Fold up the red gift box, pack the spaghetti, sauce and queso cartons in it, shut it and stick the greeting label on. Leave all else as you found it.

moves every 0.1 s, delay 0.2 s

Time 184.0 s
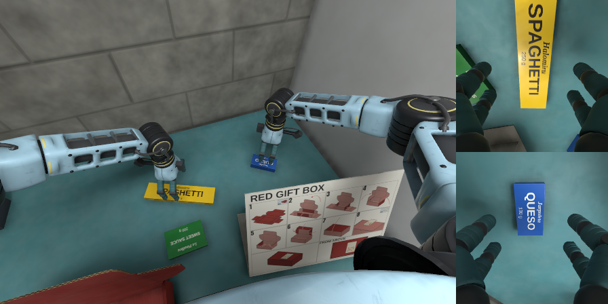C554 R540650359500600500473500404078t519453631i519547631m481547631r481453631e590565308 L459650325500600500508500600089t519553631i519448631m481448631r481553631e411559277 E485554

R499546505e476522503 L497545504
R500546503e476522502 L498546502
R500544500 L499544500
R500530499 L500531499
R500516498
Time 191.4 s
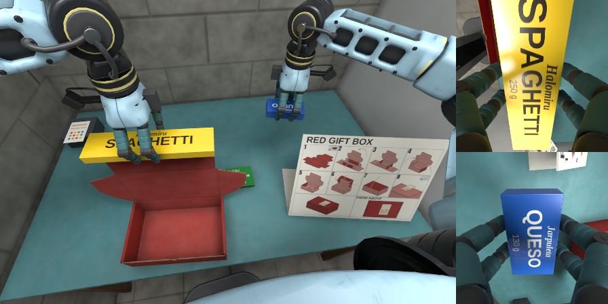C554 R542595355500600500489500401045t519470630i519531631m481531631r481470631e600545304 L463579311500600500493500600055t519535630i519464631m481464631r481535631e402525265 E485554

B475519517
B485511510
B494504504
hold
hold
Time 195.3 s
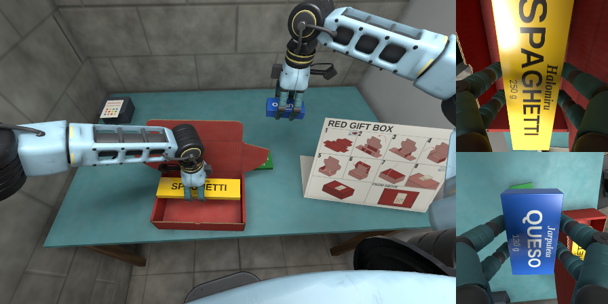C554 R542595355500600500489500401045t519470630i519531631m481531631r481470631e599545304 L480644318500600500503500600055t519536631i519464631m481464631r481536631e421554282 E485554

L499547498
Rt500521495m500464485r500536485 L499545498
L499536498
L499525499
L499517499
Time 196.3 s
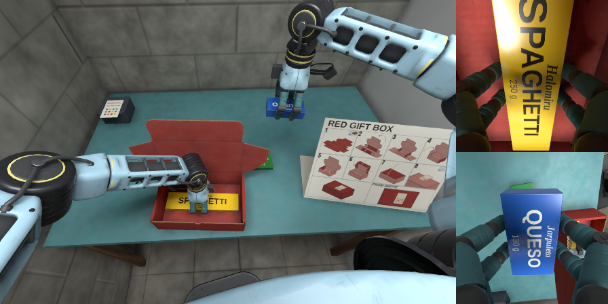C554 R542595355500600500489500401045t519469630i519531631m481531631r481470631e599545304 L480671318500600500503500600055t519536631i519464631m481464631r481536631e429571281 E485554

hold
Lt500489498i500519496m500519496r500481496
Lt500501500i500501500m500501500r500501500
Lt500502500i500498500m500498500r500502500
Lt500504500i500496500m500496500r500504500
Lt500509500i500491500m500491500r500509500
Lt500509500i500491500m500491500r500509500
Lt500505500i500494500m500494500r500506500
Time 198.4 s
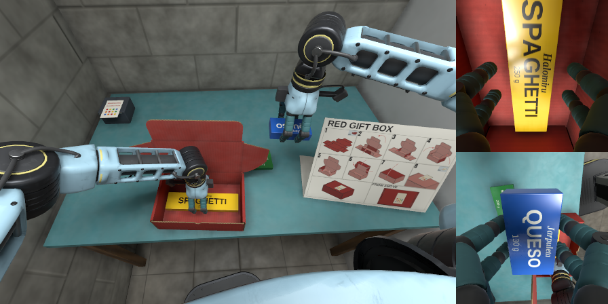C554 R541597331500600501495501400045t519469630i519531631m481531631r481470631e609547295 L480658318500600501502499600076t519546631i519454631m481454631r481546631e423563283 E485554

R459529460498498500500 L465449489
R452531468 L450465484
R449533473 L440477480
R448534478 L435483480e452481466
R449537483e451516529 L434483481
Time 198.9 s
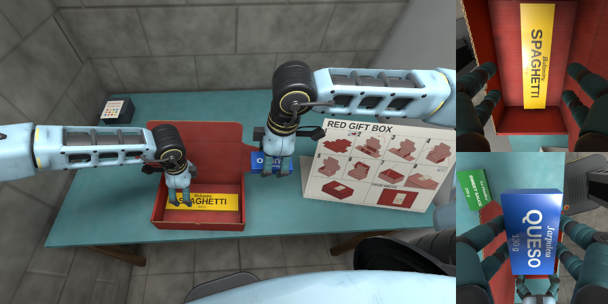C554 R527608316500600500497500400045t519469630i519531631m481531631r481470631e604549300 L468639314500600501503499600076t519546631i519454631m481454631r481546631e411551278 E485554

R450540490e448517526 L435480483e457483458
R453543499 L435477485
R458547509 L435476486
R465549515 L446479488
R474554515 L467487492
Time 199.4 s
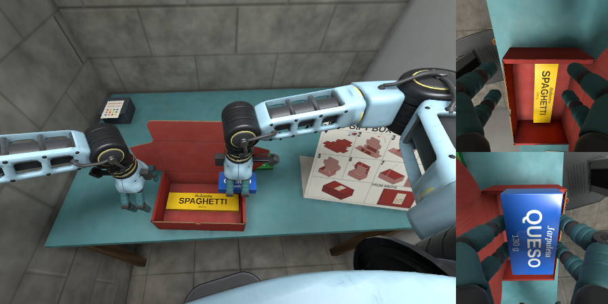C554 R507624312501600499497499400045t519469630i519531631m481531631r481470631e584555313 L442631308501600501503499600076t519546631i519454631m481454631r481546631e392544262 E485554

R483547510
R493531505
hold
L501499499
hold
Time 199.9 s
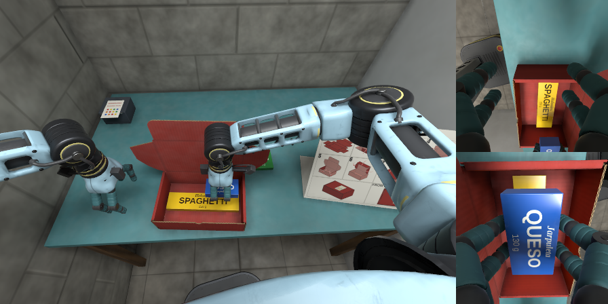C554 R498642317500600499497499400045t519469630i519531631m481531631r481470631e572565315 L431627306500600500503500600076t519546631i519454631m481454631r481546631e385542251 E485554

hold
L500499499
hold
R501500500
R501500501
L501499499
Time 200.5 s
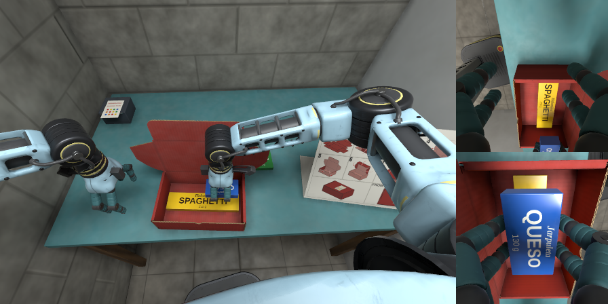C554 R498643317500600500497500400045t519469630i519531631m481531631r481470631e572565315 L431627306500600500503500600076t519546631i519454631m481454631r481546631e385542251 E485554

hold
hold
R501511498
R501523498501500500500
R501533497
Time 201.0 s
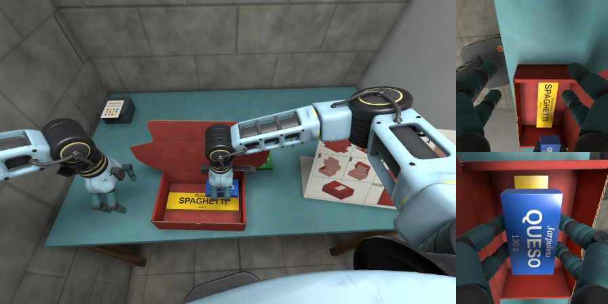C554 R498643317500600500497500400045t519469630i519531631m481531631r481470631e572565315 L431627306500600500503500600076t519546631i519454631m481454631r481546631e385542251 E485554

R501535498
R501536499
R501535499
R501529498
R501521499
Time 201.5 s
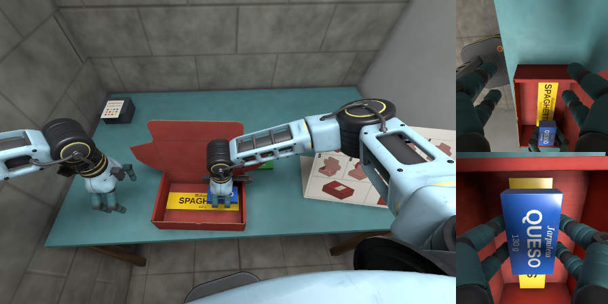C554 R498657317500600500498500400045t519469630i519531631m481531631r481470631e569571313 L431627306500600500503500600076t519546631i519454631m481454631r481546631e385542251 E485554

R501516499
R501513499e494504499 L501499499
R501509499
hold
hold
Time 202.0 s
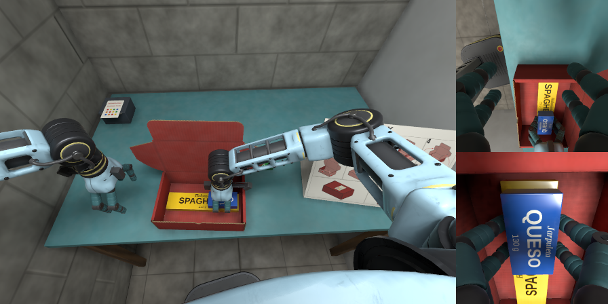C554 R498666317500600500498500400045t519469630i519531631m481531631r481470631e567576312 L431627306500600500503500600076t519546631i519454631m481454631r481546631e385542251 E485554

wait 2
R501499499t500511498i500481495m500481495r500520494
Rt500499500i500499500m500499500r500499500
Rt500498500i500502500m500502500r500498500
Rt500496500i500504500m500504500r500496500
Rt500491500i500509500m500509500r500491500
Rt500491500i500509500m500509500r500491500
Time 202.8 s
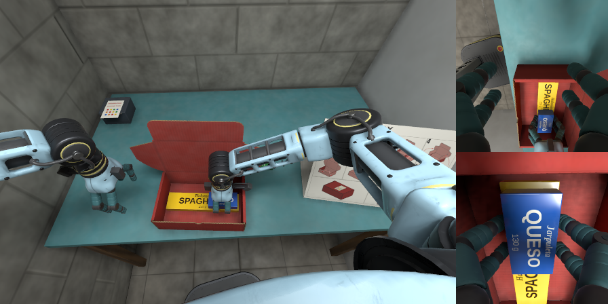C554 R498667317500600500497500400050t519467631i519533631m481533631r481467631e566576312 L431627306500600500503500600076t519546631i519454631m481454631r481546631e385542251 E485554

Rt500494500i500506500m500506500r500494500
Rt500498500
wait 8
R501489499
R500469499
R500449499
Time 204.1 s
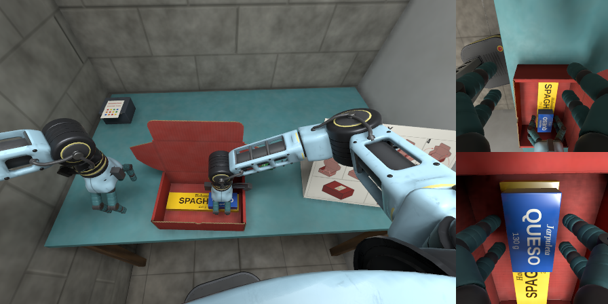C554 R498667317500600500497500400067t519458631i519541631m481541631r481459631e566576312 L431627306500600500503500600076t519546631i519454631m481454631r481546631e385542251 E485554

R501439498
R504437495
R508438489
R510450487499500499500
R507469490
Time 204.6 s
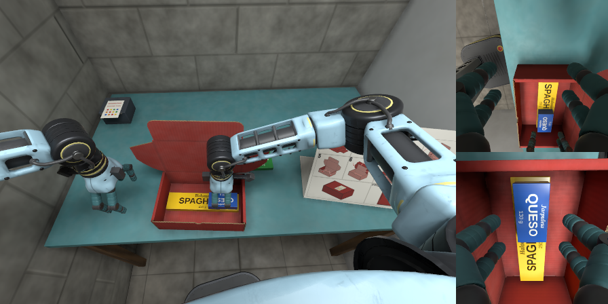C554 R499648317499600501497501400067t519458631i519541631m481542631r481459631e571568314 L431627306500600500503500600076t519546631i519454631m481454631r481546631e385542251 E485554

R504487495
hold
hold
hold
R516481491t500495500i500506500m500505500r500494500e515487498
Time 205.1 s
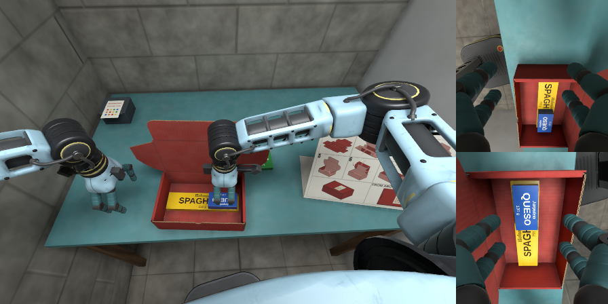C554 R501635314500600500497500400067t519458631i519541631m481542631r481459631e575563315 L431627306500600500503500600076t519546631i519454631m481454631r481546631e385542251 E485554

R531462484t500483500i500517500m500517500r500482500
R545447483t500482500i500520500m500520500r500480500 L501499499
R552443487t500486500i500515500
R555445500
R556449512
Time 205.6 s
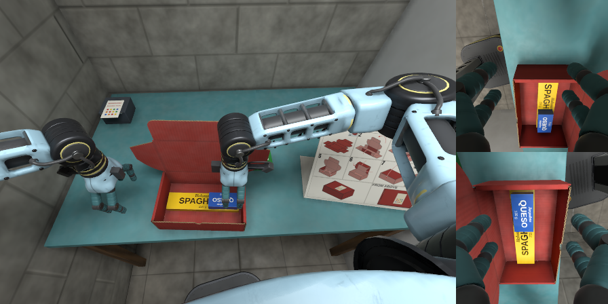C554 R509626310500600501497501400094t519444631i519555631m481554631r481445631e584557312 L431627306500600500503500600076t519546631i519454631m481454631r481546631e385542251 E485554

R556453524
R555456531
R551461542
R543468552
R530478563
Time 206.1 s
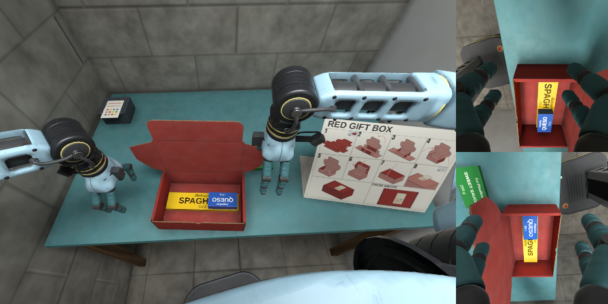C554 R531605316499600501497501400108t519438631i519562631m481562631r481438631e606548299 L430627306500600500503500600076t519546631i519454631m481454631r481546631e385542251 E485554

R518489571e485495515
R506502575e474496525
R497514573501499499500
R489532561502498499500
R483548548502497500500
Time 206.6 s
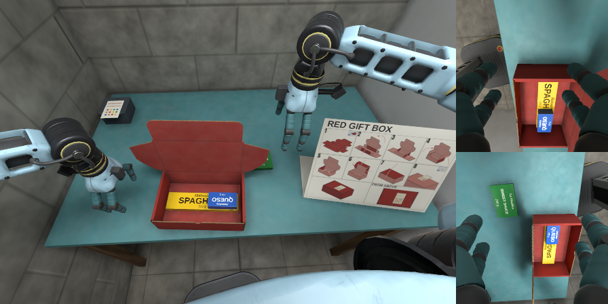C554 R543597341499600499497499400108t519438631i519562631m481562631r481438631e606546299 L430627306500600500503500600076t519546631i519454631m481454631r481546631e385542252 E485554

R480562532503496500500
R479569521503496500500
R482574513503496500500
R485576508502497500500
R491578504
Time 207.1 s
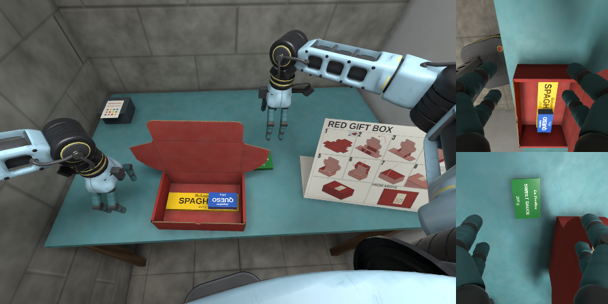C554 R536619362500600499502499400108t519438631i519562631m481562631r481438631e590555310 L431627306500600500503500600076t519546631i519454631m481454631r481546631e385542251 E485554

R496574501
R500553499
R501528498
R501510498
hold
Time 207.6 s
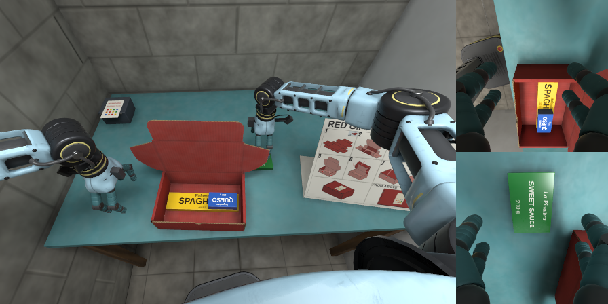C554 R532647363500600499504499400108t519438631i519562631m481562631r481438631e582566311 L431627306500600500503500600076t519546631i519454631m481454631r481546631e385542251 E485554

hold
hold
R501515500
R501530501500499500500
R501542501
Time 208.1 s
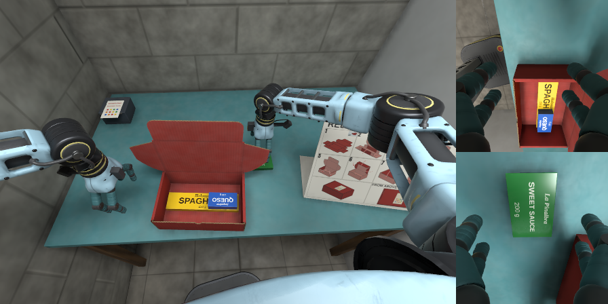C554 R533649363500600500505500400108t519438631i519562631m481562631r481438631e582566311 L431627306500600500503500600076t519546631i519454631m481454631r481546631e385542251 E485554

R501545501
R501546500
R501544500
R500531499
hold
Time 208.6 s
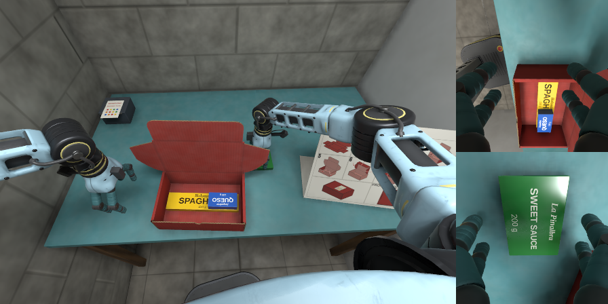C554 R533664364500600499505499400108t519438631i519562631m481562631r481438631e576574311 L431627306500600500503500600076t519546631i519454631m481454631r481546631e385542251 E485554

hold
hold
hold
Rt500512500i500488500m500488500r500513500
hold
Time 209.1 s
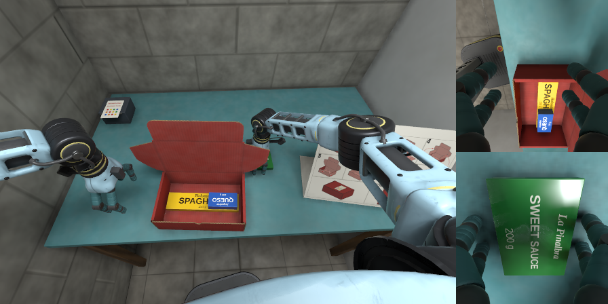C554 R533672364500600500505500400108t519438631i519562631m481562631r481438631e571578310 L431627306500600500503500600076t519546631i519454631m481454631r481546631e385542251 E485554

Rt500511500i500489500m500488500r500512500
Rt500511500i500490500m500489500r500511500
Rt500502500i500498500m500497500r500503500
Rt500508501i500485501m500485501r500515501
Rt500519500i500469499m500469499r500531498
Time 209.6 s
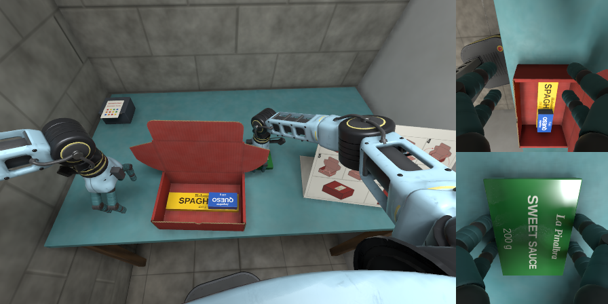C554 R533672364500600500505500400082t519452631i519550631m481550631r481451631e571578310 L431627306500600500503500600076t519546631i519454631m481454631r481546631e385542251 E485554

Rt500526498i500459495m500458495r500541494
Rm500459494
Ri500460494
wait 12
R500477498e510485504
R500455498
R500437499
R501432498
R501431498
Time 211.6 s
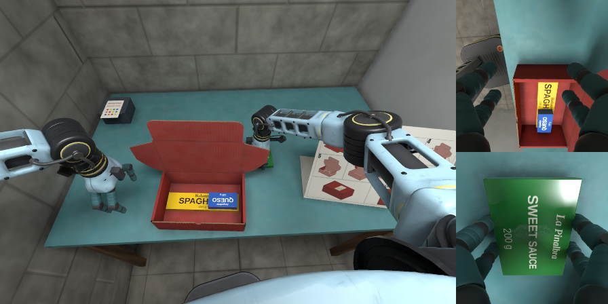C554 R533667364500600501505501400078t519454631i519548632m481548632r481453632e575574311 L431627306500600500503500600076t519546631i519454631m481454631r481546631e385542251 E485554

R500430498
R500431498
R500431498
R502431497
R505432495499501500500
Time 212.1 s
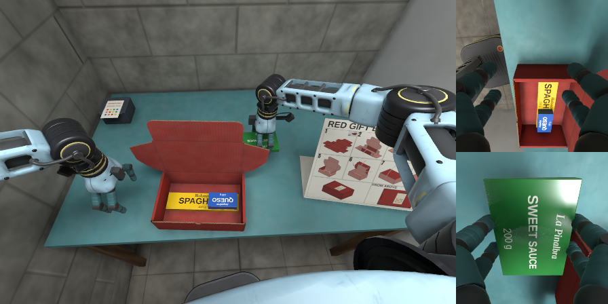C554 R533639364500600501505501400078t519454631i519548632m481548632r481454632e585561311 L431627306500600500503500600076t519546631i519454631m481454631r481546631e385542251 E485554

R512434491499502500500
R518436486499504500500
R523442476499505500500e527478484
R523448466499505500500e529481481
R519461453499504499500e533486476
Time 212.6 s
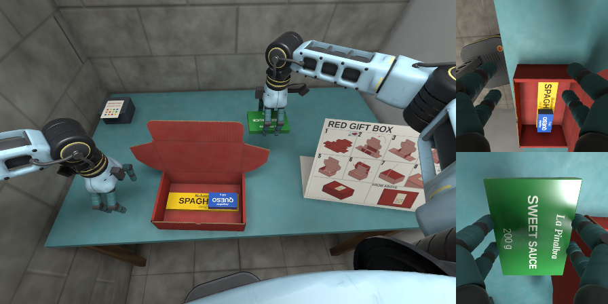C554 R536612362500600501503501400078t519454631i519548632m481548632r481454632e592551309 L431627306500600500503500600076t519546631i519454631m481454631r481546631e385542251 E485554

R513472443499503499500
R507484436
R501493433
R491502435
R481509439
